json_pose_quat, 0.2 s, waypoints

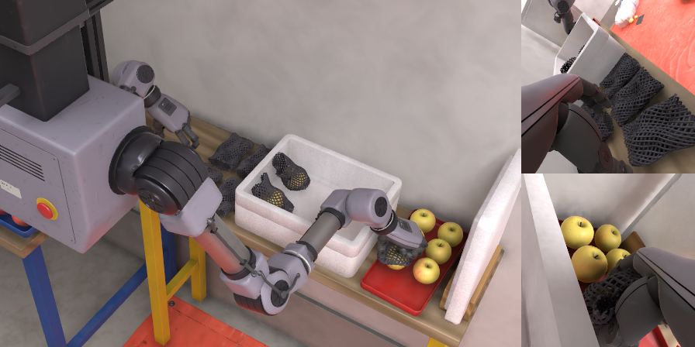R 519 -511 45, 1 0 -100, 67 -74 1, 59, tips 14 9 124, 24 83 125, 5 83 125, -11 40 64, -27 38 58. L 500 129 102, 26 0 -97, 0 100 0, 82, tips 15 2 124, 25 -95 125, 5 -95 125, -11 -40 66, -27 -37 59. Base. Camera -651 -794 1376, 63 36 -69, 53 -85 3
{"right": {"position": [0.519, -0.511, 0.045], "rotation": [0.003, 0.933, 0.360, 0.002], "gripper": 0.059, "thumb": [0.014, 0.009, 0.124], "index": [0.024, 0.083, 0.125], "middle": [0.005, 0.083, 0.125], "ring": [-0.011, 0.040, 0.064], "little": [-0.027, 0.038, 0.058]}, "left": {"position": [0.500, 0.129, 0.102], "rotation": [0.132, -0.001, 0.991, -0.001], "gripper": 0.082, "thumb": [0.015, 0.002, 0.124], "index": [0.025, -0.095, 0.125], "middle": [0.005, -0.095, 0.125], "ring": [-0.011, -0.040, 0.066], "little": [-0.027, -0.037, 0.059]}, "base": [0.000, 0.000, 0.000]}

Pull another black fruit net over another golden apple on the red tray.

{"right": {"position": [0.517, -0.511, 0.030], "rotation": [0.002, 0.933, 0.360, 0.001], "gripper": 0.042, "thumb": [0.015, 0.021, 0.124], "index": [0.024, 0.080, 0.125], "middle": [0.005, 0.079, 0.125], "ring": [-0.011, 0.040, 0.061], "little": [-0.027, 0.037, 0.056]}, "left": {"position": [0.500, 0.130, 0.102], "rotation": [0.131, -0.001, 0.991, -0.001], "gripper": 0.081, "index": [0.025, -0.094, 0.125], "middle": [0.005, -0.096, 0.125], "little": [-0.027, -0.038, 0.059]}}
